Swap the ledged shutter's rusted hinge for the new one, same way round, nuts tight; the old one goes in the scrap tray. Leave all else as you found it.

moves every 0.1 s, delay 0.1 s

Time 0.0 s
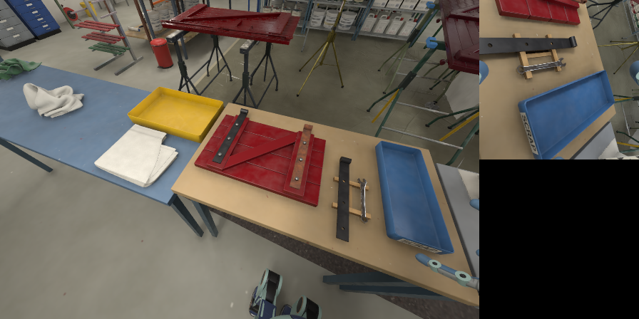C554 R610594266493561579587465535142t500418647i571541647m429541647e544506219

hold
B505502500
B517507500
B528512500
B532513500
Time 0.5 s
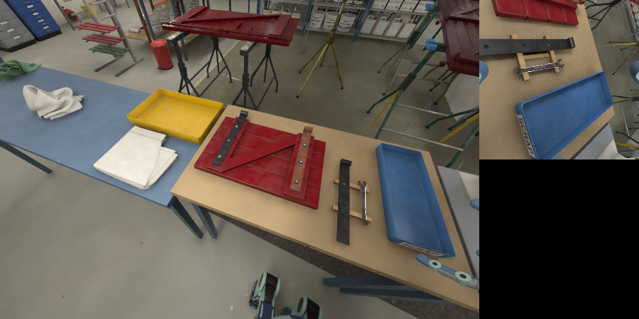C554 R610594266493561579587465534142t500418647i571541647m429541647e544507219

B525510500
hold
hold
hold
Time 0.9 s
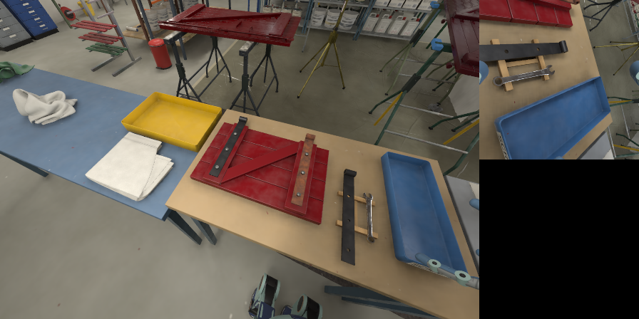C554 R610594266493561579587465535142t500418647i571541647m429541647e544506219

hold
hold
hold
hold
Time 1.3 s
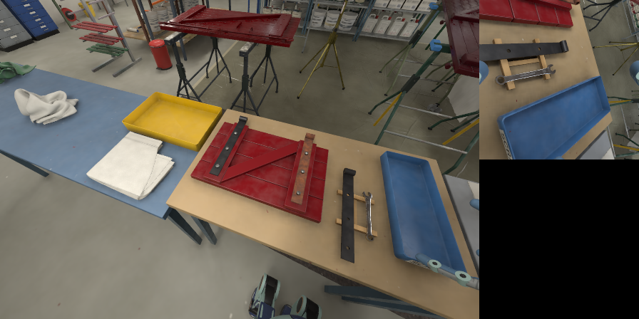C554 R610594266493561579587465535142t500418647i571541647m429541647e544506219

hold
hold
hold
hold
hold
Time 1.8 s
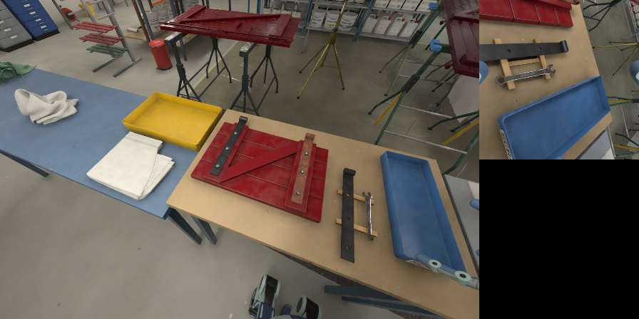C554 R610594266493561579587465535142t500418647i571541647m429541647e544506219

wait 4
R496501508497498497500t500508500i493496500m507496500
R491502517493495493500t500512500i490494500m510494500
R486502524490492491500t500511500i490495500m510495500
R483503528488491489500t500508499i491495499m509495499
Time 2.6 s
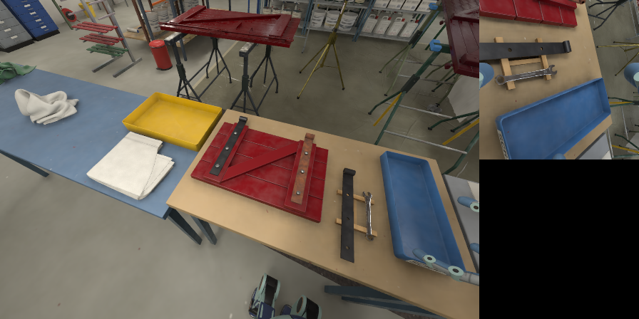C554 R608594269493565576584463540132t500426647i564537647m436537647e541506218

R482503531487490488500t500506500i491495500m509495500
R482503531487490488500t500505500i491494500m509494500
R482504531487490487500t500506500i490494500m510494500
R481504531487490487500t500507500i490494500m510494500
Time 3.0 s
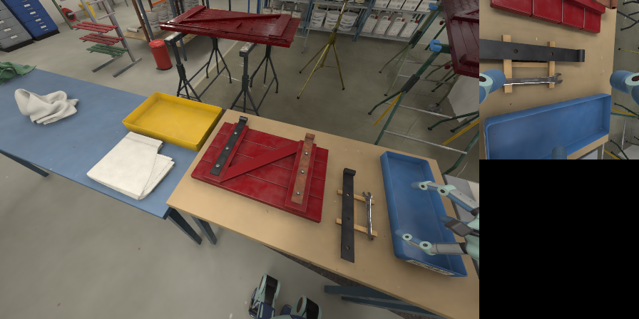C554 R600597284497581558568459561106t500436647i552530647m448530647e536506209

R482503531488490487500t500508500i490494500m510494500
R482504531488490488500t500508500i490494498m510494498
R481504532487491489500t500508500i490494494m510494494
R482505531488494490500t500508500i490494490m510494490
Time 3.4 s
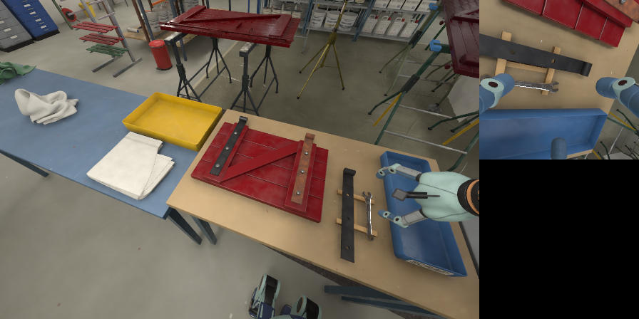C554 R593598296505590544551460576084t500445647i541523646m459523646e542505208

R483506530491502495500t500508500i490494488m510494488
R484507529493511501500t500512494i496498494m504498494
R485509528495520507500t500512491i497499496m503499496
R484511529497527510500t500512488
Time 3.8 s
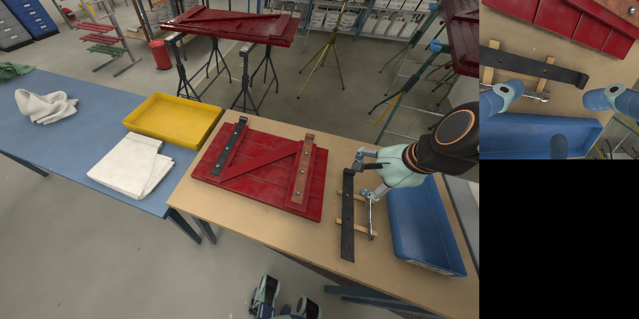C554 R586600309512595529551469580057t500456645i528516634m472516634e550506217

R484511529497530511500t500509494i496498497m504498497
R484511529496531511500t500508500i489494494m511494494
R484512529496532510500t500498503i501500500m499500500
R484512530496533508500t500499497i503502502m497502502
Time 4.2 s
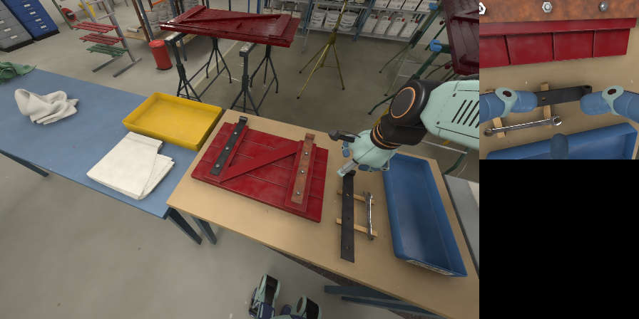C554 R579605321507598519584484552041t500470636i524514631m476514631e555510233

R484511530495533507500t500498496
R484511529495532506500t500501496i502501501m498501501
R483512529495533505500
R484511528494532504500
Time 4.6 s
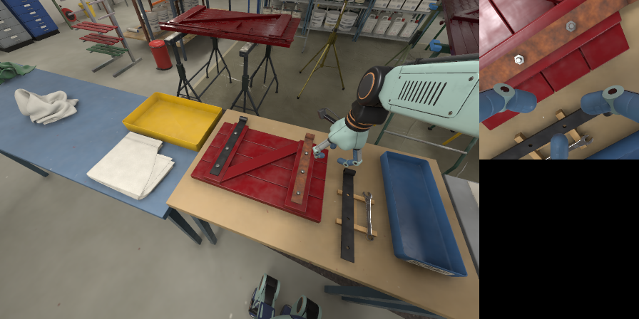C554 R572610334503600509600496506046t500469633i526515633m474515633e557517250

R487509524495527503500
R490508519496521502500
R494504510498512501500
R498501503
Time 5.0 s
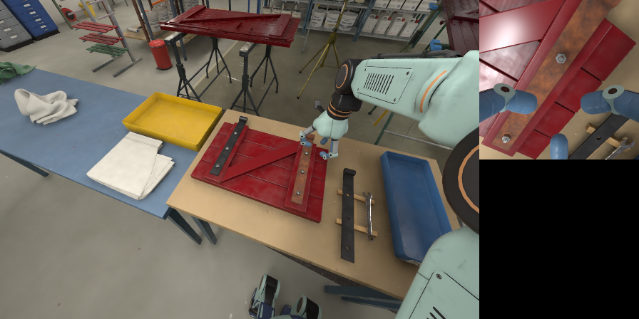C554 R566614345500600500593500463045t500469633i526515633m474515633e556527264

R500500500
hold
R500501500501501500500t500503500i496497500m504497500
R500503502502508500500
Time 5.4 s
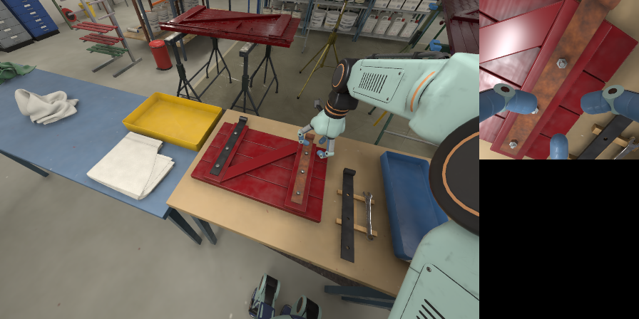C554 R566614346500600500592500462045t500469633i526515633m474515633e556527264

R500505505503516500500t500504500i496498500m504498500
R500509507504525500500t500503499i498499499m502499499
R499512508504533500500t500506498i494497497m506497497
R499514509501538500500t500501500i498499499m502499499
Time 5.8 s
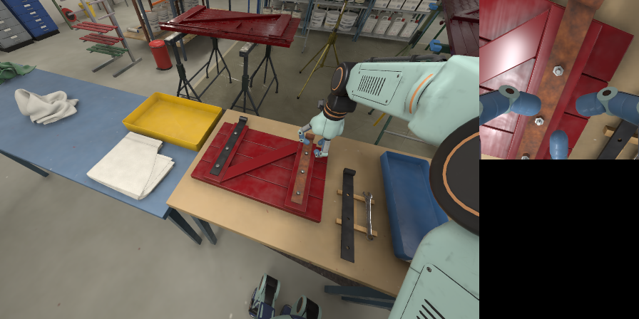C554 R566617348500600504581502442036t500473632i522513633m478513633e556527264

R500515510499540501500t500502499i495497498m505497498
R500515508497537501500t500498501i503502502m497502502
R500513507497532501500t500499501
R499512504498521501500
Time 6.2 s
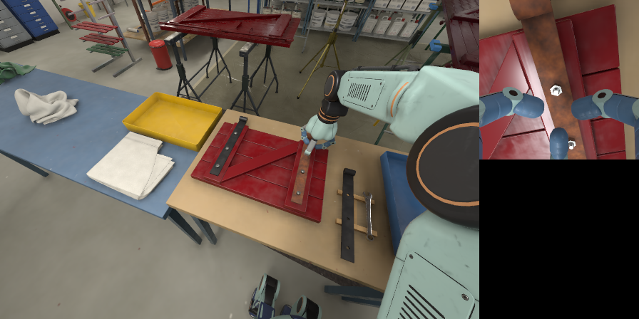C554 R566624352501600502530502405031t500475632i520511632m480511632e556533271

R499512502499511501500
R500507501500505500500
hold
hold
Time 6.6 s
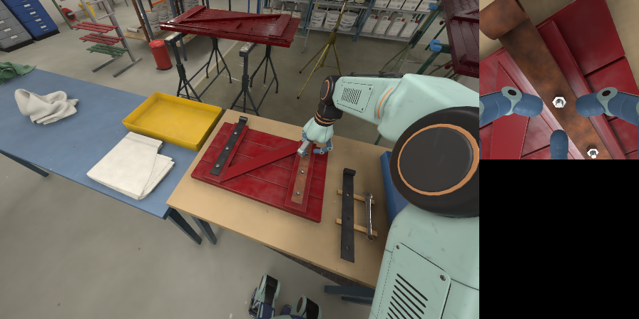C554 R565628353500600501514500401035t500475633i522513633m478513633e557535273

R500504500t500506500i495497500m505497500
R501509500
R501511500499500500500t500505500
R501511500t500503500i495497500m505497500
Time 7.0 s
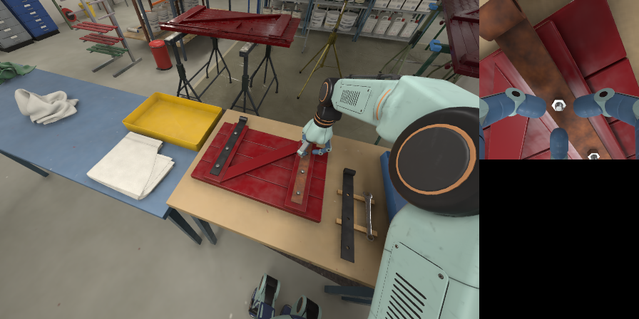C554 R566630353500600500514500401026t500480633i518511633m482511633e557536274

R501508500t500503500i495497500m505497500
R500505500t500503500i495497500m505497500
R500503500t500504500i495497500m505497500
Rt500504500i495497500m505497500
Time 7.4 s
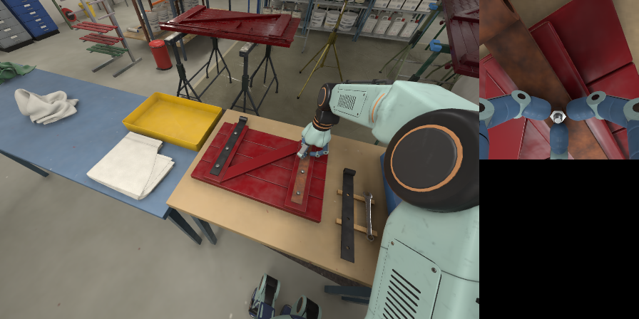C554 R566633353500600500514500401015t500483633i513508633m487508633e557537275

R500500500500499500500t500504500i495497500m502499500
Rt500505499i499500499m500500499
R500501500500499500500t500501498i497498497m504498497
R500501500500495500500t500503496i493496494m508495494
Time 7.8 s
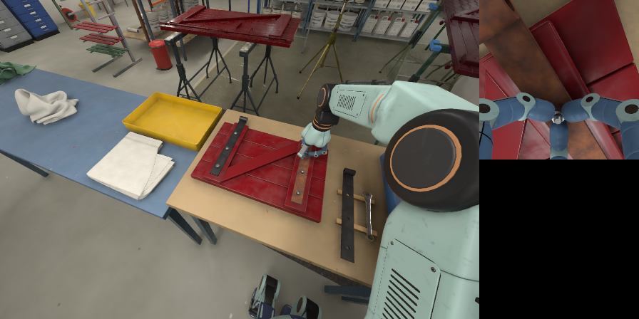C554 R566633353500600500515500401010t500487633i510506633m488507633e557537275

R500500500500483501500t500504497i492495494m510494494
R500500500500469501500
R500500500500456500500t500505497i492495494
R500500500501446500500t500506496i491495493m510495493
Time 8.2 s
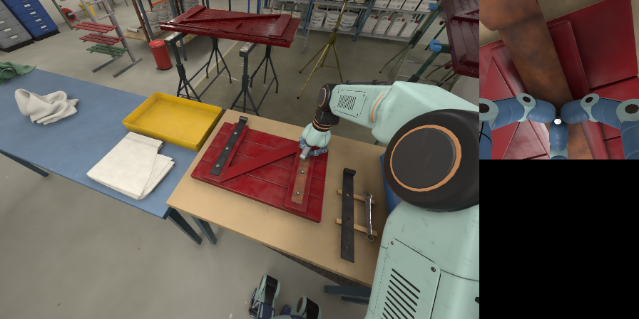C554 R566633353500600500540500408008t500487632i510505632m490506633e557537275

R500500500500442501500i489495493m511495492
R500500500500441501500t500507496i489495492
R500501500500441501500
R500501500500442501500m511494492
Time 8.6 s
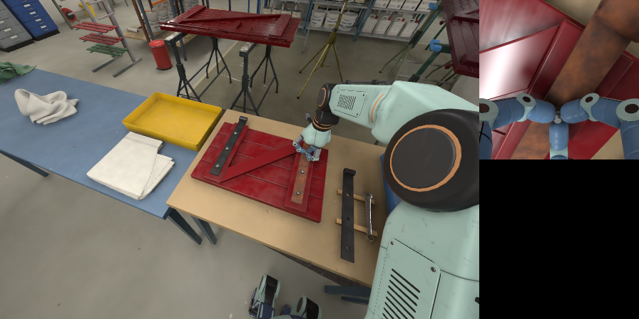C554 R566633353500600500596500471008t500487632i510505632m490506633e557537274

R500501500500442501500
R500501499500441501500
R500501499500441501500
R500501499500441501500
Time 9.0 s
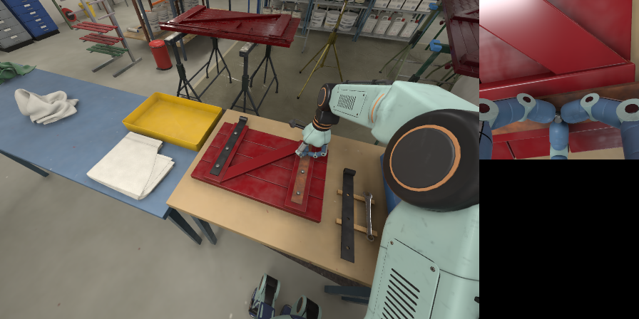C554 R566633353500600500576500565008t500487632i510505632m490506633e557537275

R500501499500442501500
R500501499500442501500
R501501499501442501500
R501501499501440500500
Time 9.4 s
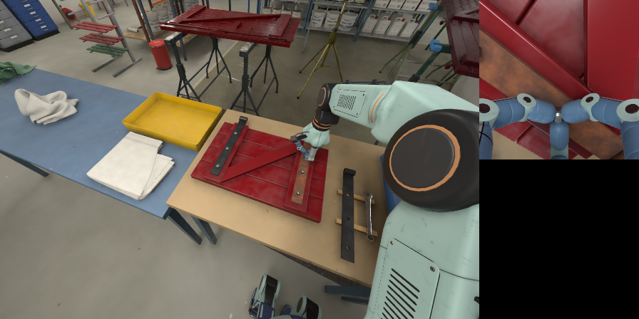C554 R566633353500600500508500600008t500488632i510506632m490506633e557537275

R501501499500441500500
R501501499500441500500
R501501499500441501500
R501501500500441501500
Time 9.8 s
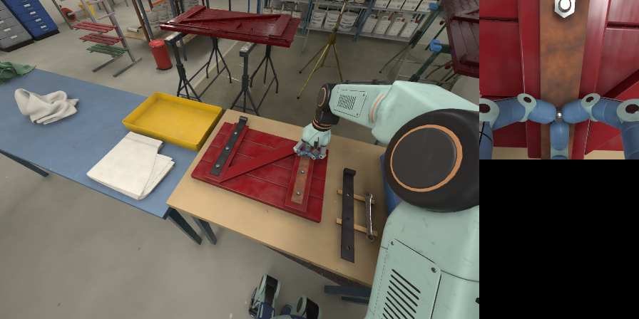C554 R566633353500600500427500568008t500488632i510506632m490506633e557537274

R501501500500441500500
R501501500500442500500
R501501500500441501500
R501501500500445501500
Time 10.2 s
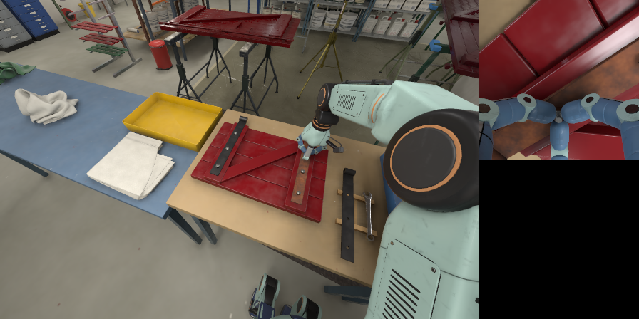C554 R566633353500600500401500486008t500488632i510506632m490506633e557537275

R501501500500466500500
hold
hold
R501501500500500500500
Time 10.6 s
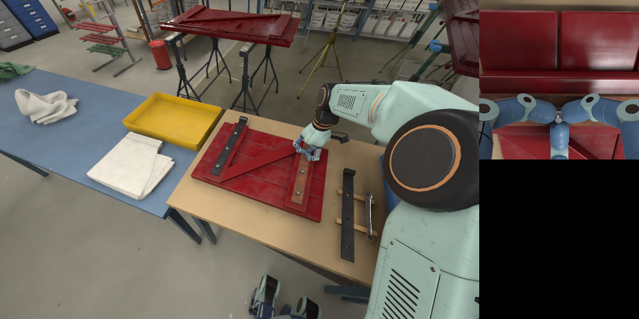C554 R566633353500600500422500437008t500488632i510506632m490506633e557537275

hold
hold
R501501500500502500500t500504497i491495494m508495494
R501501500500506500500t500502499i497498498m503498498
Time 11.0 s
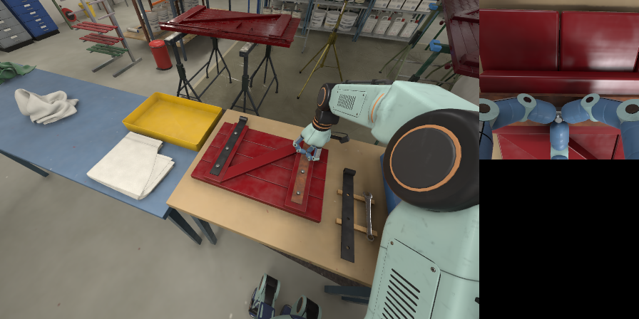C554 R566633353500600500422500437008t500488632i510506632m490506633e557537275

R501501500500518500500t500499500i501501500m499500500
R501502500500532500500t500497500i503502500m497502500
R501501500500545499500t500495500i504503500m496502500
R501501500500555499500i503502500
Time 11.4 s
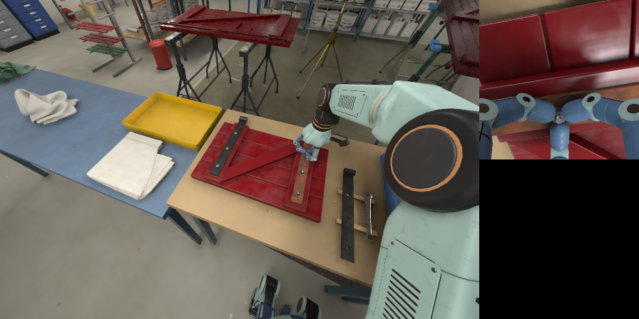C554 R566633353500600500406500467012t500486632i512507632m488508633e557537274

R500500500500559500500t500498500
R500500500500559500500
R500500501499559499500i501501500m498501500
R500500501499559499500
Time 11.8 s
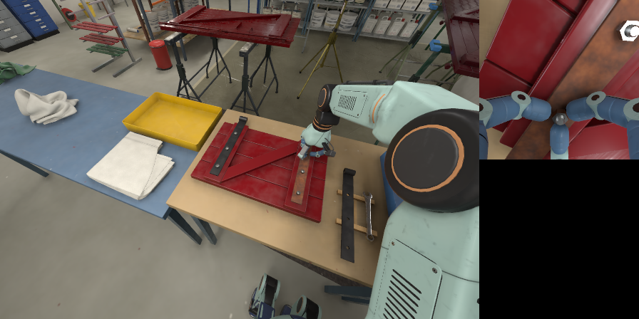C554 R566633353500600500410500543018t500483632i514508633m486509633e557537274

R500500500500559500500m499500500
R500500500500558500500i501500500
R500500500500559499500
R500500500500559499500t500500501
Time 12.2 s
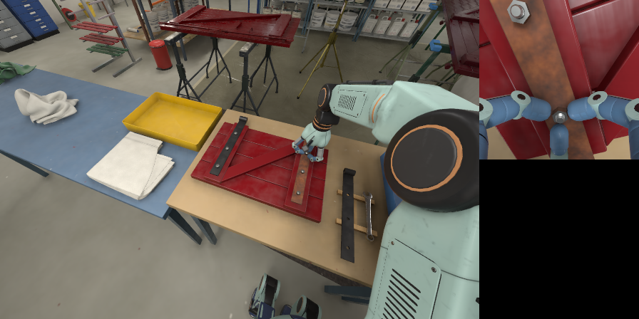C554 R566633353500600500489500599019t500483632i515509633m484509633e557537275

R500500500500558500500
R500500500500558500500
R500500500499559500500
R500500500499559499500
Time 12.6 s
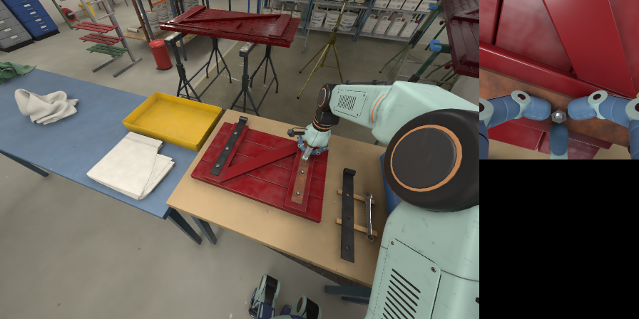C554 R566633353500600500570500571020t500483633i515509633m484509633e557537275

R500500500500558499500
R500500500500560499500
R500500499500559499500
R500500500500559499500
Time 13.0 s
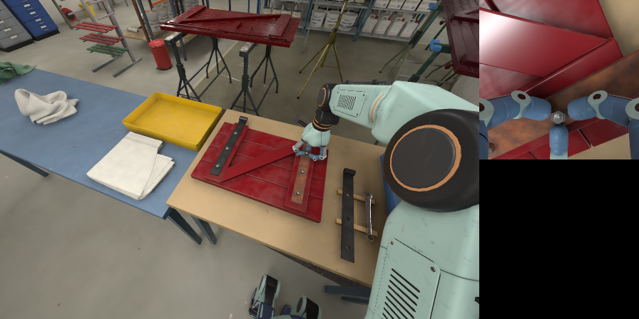C554 R566633353500600500600500500020t500483633i515509633m484509633e557537275

R500500500500559500500
R500500500500559500500
R500500500500558499500
R500500500499555499500
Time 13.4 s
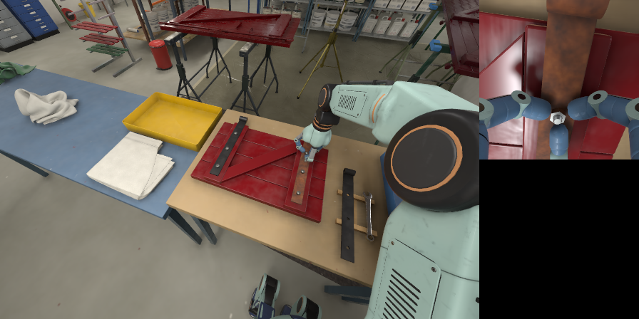C554 R566633353500600500563500422020t500483633i515509633m484509633e557537274

R500500500500535500500
R500500500500512500500
hold
hold
